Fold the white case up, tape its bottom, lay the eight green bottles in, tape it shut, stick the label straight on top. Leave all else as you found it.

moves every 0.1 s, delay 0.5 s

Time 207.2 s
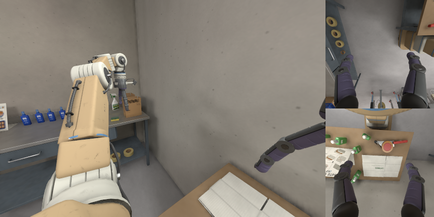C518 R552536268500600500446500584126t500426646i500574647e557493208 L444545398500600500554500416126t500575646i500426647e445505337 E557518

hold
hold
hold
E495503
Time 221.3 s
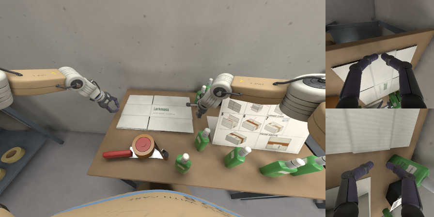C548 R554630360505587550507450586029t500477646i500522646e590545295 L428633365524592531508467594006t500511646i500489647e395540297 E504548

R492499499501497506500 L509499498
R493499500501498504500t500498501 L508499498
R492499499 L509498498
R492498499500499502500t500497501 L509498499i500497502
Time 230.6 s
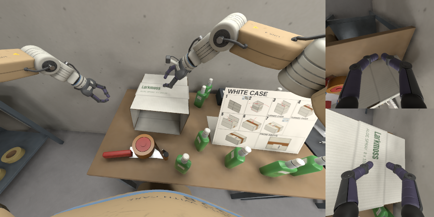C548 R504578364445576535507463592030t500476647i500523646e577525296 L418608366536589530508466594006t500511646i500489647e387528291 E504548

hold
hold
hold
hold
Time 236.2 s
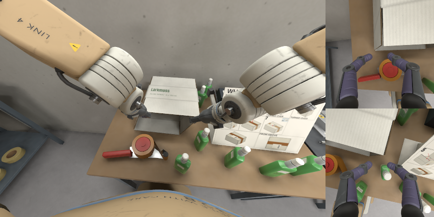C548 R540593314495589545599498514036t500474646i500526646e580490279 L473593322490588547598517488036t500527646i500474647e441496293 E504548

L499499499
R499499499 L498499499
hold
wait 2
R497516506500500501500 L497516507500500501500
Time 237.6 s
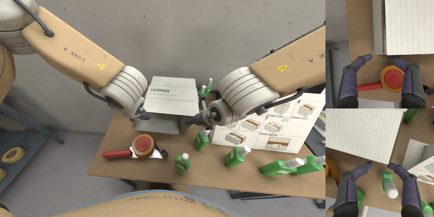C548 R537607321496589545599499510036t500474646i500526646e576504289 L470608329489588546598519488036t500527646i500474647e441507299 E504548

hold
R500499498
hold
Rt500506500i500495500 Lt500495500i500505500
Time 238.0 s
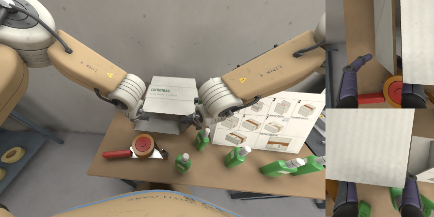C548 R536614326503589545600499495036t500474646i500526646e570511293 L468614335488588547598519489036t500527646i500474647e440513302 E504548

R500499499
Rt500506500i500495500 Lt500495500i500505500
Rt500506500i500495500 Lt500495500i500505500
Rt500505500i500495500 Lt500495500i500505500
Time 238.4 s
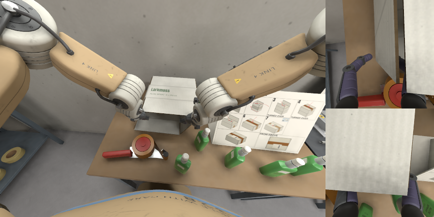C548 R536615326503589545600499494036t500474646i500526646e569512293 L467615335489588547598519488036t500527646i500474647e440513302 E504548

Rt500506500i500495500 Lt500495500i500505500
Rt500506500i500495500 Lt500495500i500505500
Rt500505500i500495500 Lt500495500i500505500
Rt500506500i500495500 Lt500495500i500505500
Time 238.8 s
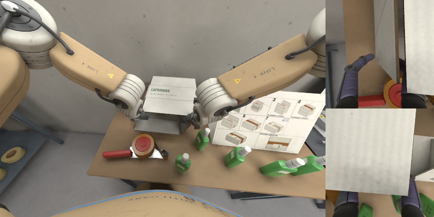C548 R536615326503589545600499494023t500481646i500520646e569512293 L467615335489588547598519488024t500520646i500480647e440513302 E504548

Rt500506500i500495500 Lt500495500i500505500
Rt500501500i500495500 Lt500499500i500505500
Ri500495500 Li500505500
Rt500504498i500496498 Li500505500
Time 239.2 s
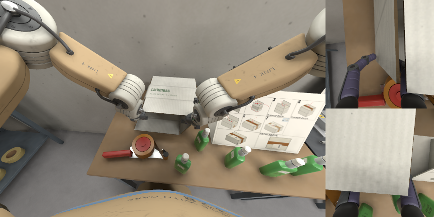C548 R536615326503589545600499494009t500488646i500514647e570512293 L467615335489588547598519488012t500514646i500486647e440513302 E504548

Rt500507497i500495497 Lt500497499i500502499
Lt500493498i500506497
Rt500506498i500494498
R500497498501501500500 L500497498
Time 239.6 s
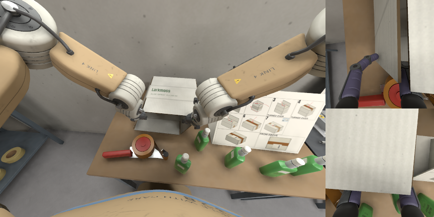C548 R536615326503589545600499494003t500491647i500510647e569512293 L467615335489588547598519488004t500511646i500491647e440513302 E504548

R500491499501503500500i500493497 L500492498i500506497
R500483499500505500500 L500484498
R498473497499504500500 L499472497500500499500
R497464495 L497464494499500499500
R495459492499500500500 L495459491498500498500
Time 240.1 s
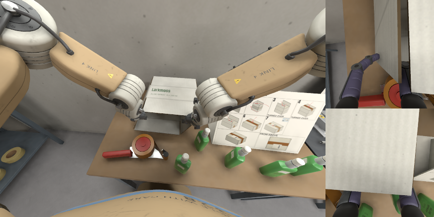C548 R536615326503589545600500493001t500493646i500510647e569511293 L467615335489588547598519488000t500510646i500493646e440513302 E504548

R494459490498500500500 L494458489498499498500
R493459488497500500500 L492458487497499497500
R492461487497499500500 L490461485496499496500
R490464485497499500500e501477483 L489464483496498495500
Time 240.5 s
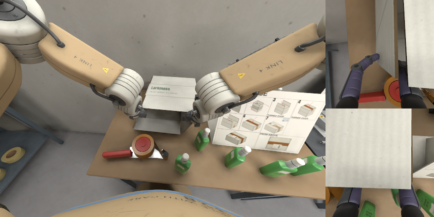C548 R535606326505589545599500488000t500493646i500510647e570504289 L467606334489588547598518488000t500509646i500493646e436505299 E504548

R490468485496499500500e499480484 L489468482496498496500
R489471485496499500500 L489470483496499496500
R490473485497499501500 L490472483496499495500
R491476485497499500500 L490476483496498495500i500505499
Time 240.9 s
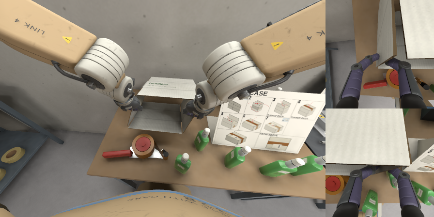C548 R533590322505591542599500489000t500493646i500510646e572493282 L464590330493590544598514488000t500509646i500493646e425494292 E504548

R492480486497500500500 L491480485496499496500
R494485489498500500500 L493484488497499497500
R496489492 L496489491
R499494496499500500500 L499494495
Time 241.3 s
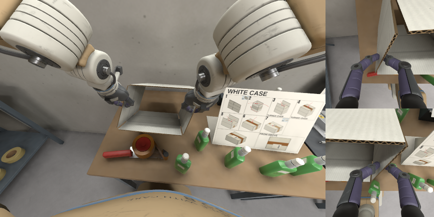C548 R529577316504593538600500490000t500494646i500510646e572486276 L460577323498592539599507490000t500510646i500493646e413488284 E504548

L500497498499500500500
R501499499 L501498499
hold
hold
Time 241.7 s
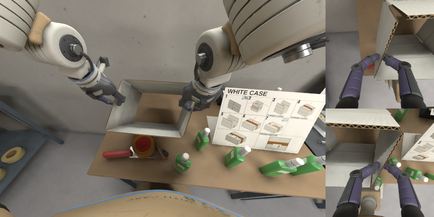C548 R525570311503594535600500491000t500494646i500510646e572483273 L456570318503594535600500491000t500510646i500493647e405486279 E504548

hold
L501498498
R502499498 L502498498
hold
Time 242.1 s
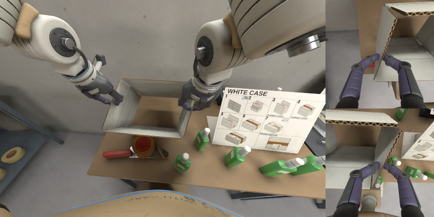C548 R525569311503594534600500491000t500494646i500510646e571483272 L456569317503594534600500491000t500510646i500493647e405486279 E504548

hold
R501499499
hold
R501498507 L501497507
R503495522501499500500 L503495522501500500500
R504494535502500500500 L504494535502500500500
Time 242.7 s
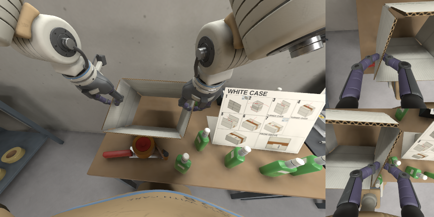C548 R525569310503594534600500491000t500494646i500510646e572483272 L456569317503594534600500491000t500510646i500493647e405486279 E504548

R505495540502500500500 L505495539502500500500
R505497538502500500500 L504496538503500500500e513504510
R505498538503500500500 L504497538
R504500537 L504499538503500500500
R504502537503500500500 L504501538503500499500
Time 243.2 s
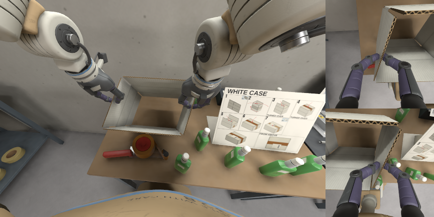C548 R526568317503594535600500492000t500494646i500510646e571484274 L457568323503594534600500491000t500510646i500493647e407488282 E504548

R504504537 L504503537
R504505535 L504504535503500500500
R504506532503500500500 L504505532503500500500
R503506527 L504505527
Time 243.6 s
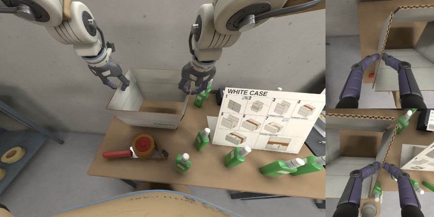C548 R527567333503593537600500491000t500494646i500510646e568488278 L458567340503593536600500491000t500510646i500493647e413490286 E504548

R503502519 L503501518502500500500
R502497509 L502496509
R500494499 L501493500
R500494491 L500494491
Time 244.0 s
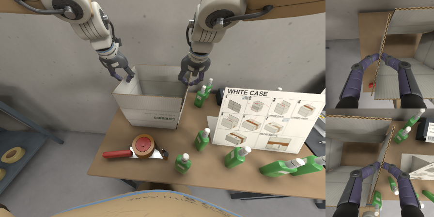C548 R529569349504592538600500491000t500494646i500510646e563494282 L460569356503592539600500491000t500509646i500493647e420494291 E504548

R500496486501500500500 L499496486
R500498483 L499498483
R500499482 L499498482
R499500481 L499499481
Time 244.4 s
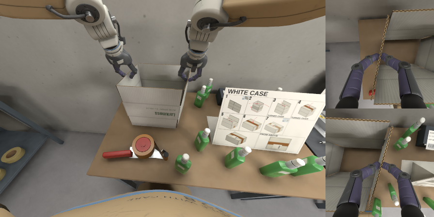C548 R529570356503592540600500491000t500494646i500510646e560496283 L460570363503592540600500491000t500509646i500493647e423496293 E504548

R499501481 L499500481
R499501483 L499500483500500500500
R500502486 L499501486
R500503488e501498498 L500502488
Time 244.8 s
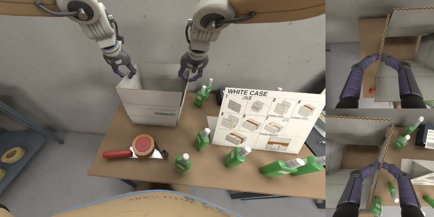C548 R529568351503591541600500491000t500494646i500510646e564493282 L460569358503591541600500491000t500509646i500493647e419494291 E504548

R500504491 L500503491
R500505494 L501504494
R501504497 L501504497
R501503498
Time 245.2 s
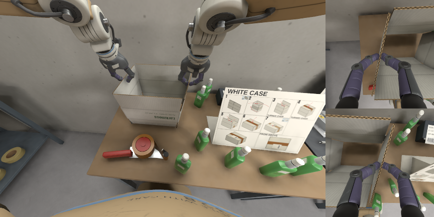C548 R528569345503591541600500491000t500494646i500510646e566491281 L459569351503591541600500491000t500509646i500493647e415493289 E504548

hold
hold
hold
R501499506 L501499506
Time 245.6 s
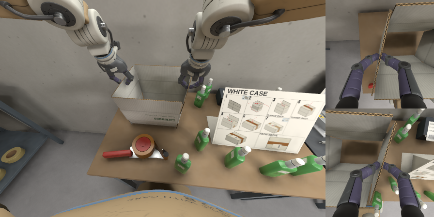C548 R528570342504591541600500491000t500494646i500510646e567491280 L459570348503591541600500491000t500509646i500493647e414493289 E504548

R502499514 L502499514e510502505
R503501519 L502500520e513504507
R503502520 L502502521e513507508
R503503518 L502503519
R502502515 L502502515
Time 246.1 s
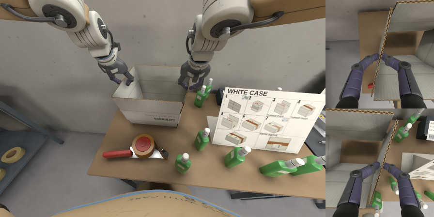C548 R528571342504591541600500491000t500494646i500510646e566491280 L459570348503591541600500491000t500509646i500493647e414493290 E504548

R501501511 L502501511
R501500507 L502499506
R501497502 L501496502
R501493499 L500493500
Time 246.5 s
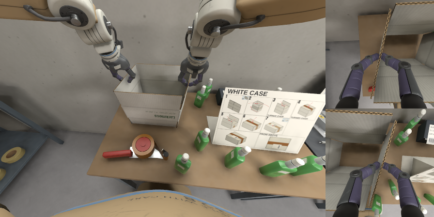C548 R529571350504592540600500491000t500493646i500510646e563495283 L460571357503592540600500491000t500509646i500493647e419495292 E504548

R501490498 L500490499i500506497
R501488499 L501488498
R501488498 L501488498
R501490497 L501490498
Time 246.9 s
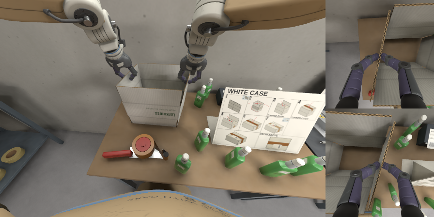C548 R529572355504592540600500491000t500493646i500510646e561496284 L460572361503591540600500491000t500509646i500492647e421496293 E504548

L500493497
R501496497 L500496497
R501498495 L500498495
R501498493 L500498493
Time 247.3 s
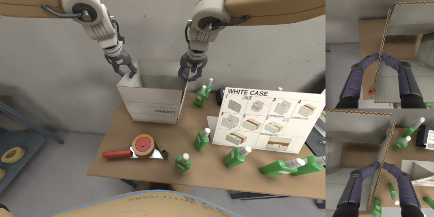C548 R529568355504591540600500491000t500493646i500510646e560495282 L460568361504591541600500491000t500509646i500492647e422495292 E504548

R501499492 L500498491
R500498490 L500498490
R500498488 L500498489
R500499487 L500498488
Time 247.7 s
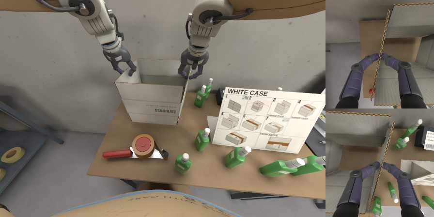C548 R529566354504591540600500491000t500493646i500510646e561494282 L460566361503591541600500491000t500509646i500492647e421494291 E504548

R500499487 L500499487
R500499487 L499499487
R500499487 L499499487
R500498488 L499498488
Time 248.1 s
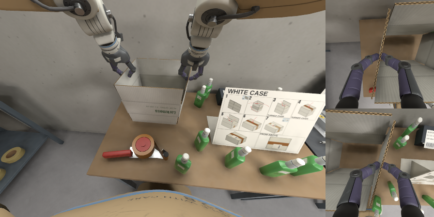C548 R529566351504591541600500491000t500493646i500510646e563492281 L460566358503591541600500491000t500509646i500492647e419493290 E504548

R500498489 L500498489
R500499489 L500498489
R500499490 L500499491
R501499492 L500499492
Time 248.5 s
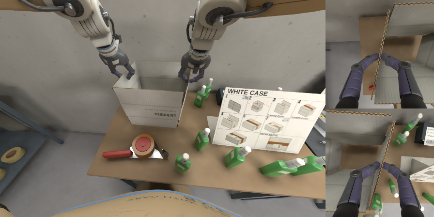C548 R528566347503591541600500491000t500493646i500510646e565490280 L459566353503591541600500491000t500509646i500492647e416492289 E504548

R501499494 L501499494
L501498496
hold
hold
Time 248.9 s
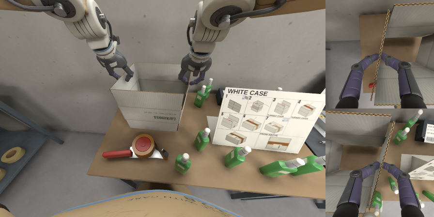C548 R528566343503591541600500491000t500493646i500510646e566489279 L459566349503591541600500491000t500509646i500492647e414491287 E504548

hold
R500499497 L500499497
R500499495 L500499496
R501498494 L500498494
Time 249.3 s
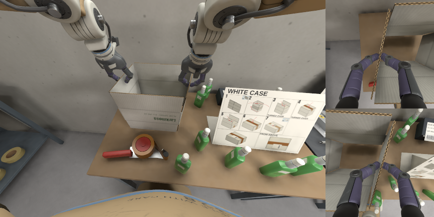C548 R528566341504591540600500491000t500493646i500510646e567489278 L459566348503591541600500491000t500509646i500492647e414491287 E504548

R501498492 L500498492
R500499491 L500499490
R500501490 L500500490
R500502490 L500501490
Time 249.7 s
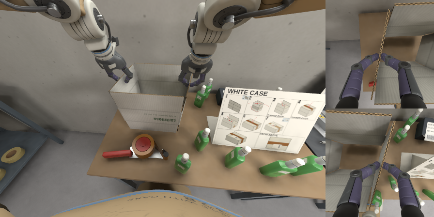C548 R528567341504591540600500491000t500493646i500510646e567489278 L459566347503591541600500491000t500509646i500492647e414491287 E504548

R500502490 L500502490
R500503491 L500503492
R501504493 L500504494
R501505496 L501505496
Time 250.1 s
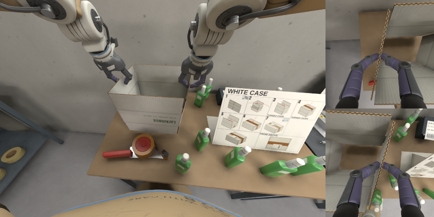C548 R527567338504591541600500491000t500493646i500510646e568488278 L459567344503591541600500491000t500509646i500492647e412490286 E504548

R501504498 L501504497
R501504499 L501503498
R501503499 L501503499
R501503502 L501503503
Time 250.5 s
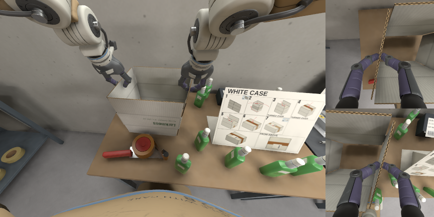C548 R527568335504591541600500491000t500493646i500510646e569488278 L458568341503591541600500491000t500509646i500492647e411491286 E504548

R502503506 L501503506
R502503509 L501503509
R502503510 L501503511
R502503510 L501503510
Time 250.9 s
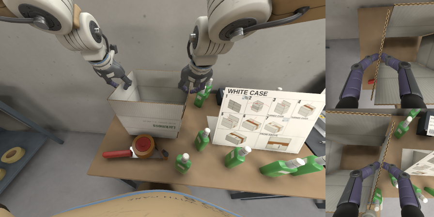C548 R527571335504591540600500491000t500493646i500510646e569489279 L458570341503591541600500491000t500509646i500492647e411492287 E504548

R502503508 L501502508
R501501503
L501500500
hold
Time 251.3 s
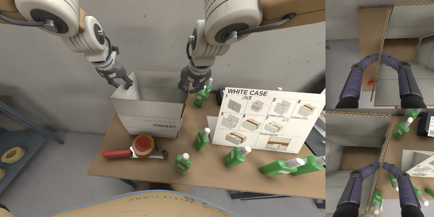C548 R527572338503592540600500491000t500493646i500510646e568491280 L459572344503591541600500491000t500509646i500492647e412493289 E504548

hold
Rt500502499i500497499 Lt500498499i500503499
Rt500499500i500499500 Lt500501500i500501500
R501499499t500498500i500502500 L501499499t500502500i500498500
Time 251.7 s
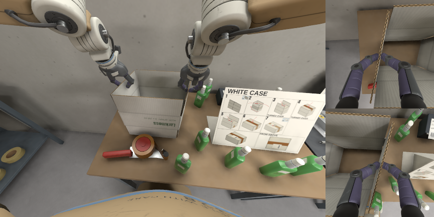C548 R528573341504591540600500491000t500493646i500510646e567492281 L459573348503591541600500491000t500509646i500493647e413494290 E504548

Rt500496500i500504500 Lt500504500i500496500
Rt500491500i500508500 Lt500507500i500492500
Li500493500
Rt500495500i500502501 Lt500503500
Li500498500
R500498499
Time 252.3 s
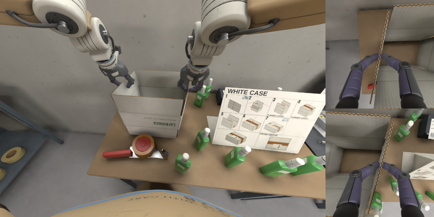C548 R528573341504591540600500491003t500491646i500511646e567492281 L459573348503591541600500491003t500511646i500491647e414494290 E504548

R500497499 L500497499
R501493498 L500492499
R501487498 L501486498
R501479498 L501479498e504489493
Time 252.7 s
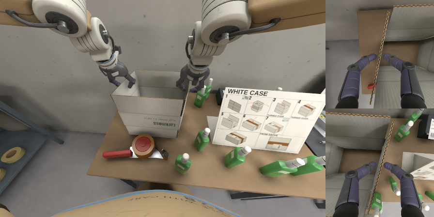C548 R528573341504591540600500491017t500483646i500517646e567492281 L459573348503591541600500491016t500517646i500484647e413494290 E504548

R501470499 L501470498
R503470499500503502500 L500470499499496498500
R506481499499509507500 L500480498496490495500
R508490500498513510500 L498489498494486492500
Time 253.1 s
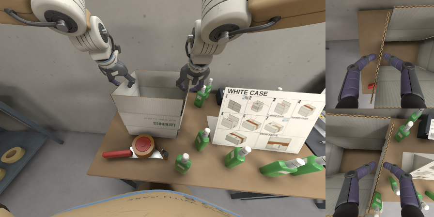C548 R528571341504591540600500491016t500483646i500516647e567491280 L459571348503591541600500491016t500517646i500484647e413493289 E504548

R509494501497514511500 L498494499494485492500
R509495500497515511500 L497495499495485492500
R509496499497516511500 L497495498495485491500
R508496498497515511500 L496496498494484491500
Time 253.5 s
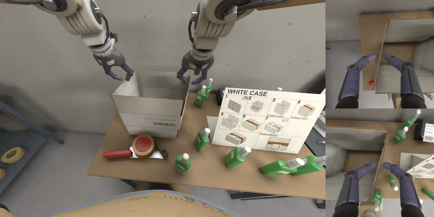C548 R528561341503592540599503488016t500483646i500516647e569487277 L459561348504592540600498495016t500517646i500484647e415489286 E504548

R507497498497515511500 L495498499494484492500
R508499498496515511500 L495499500495485492500
R507500499496515511500 L495500500495485491500
R507501499496515510500 L495501500494485491500
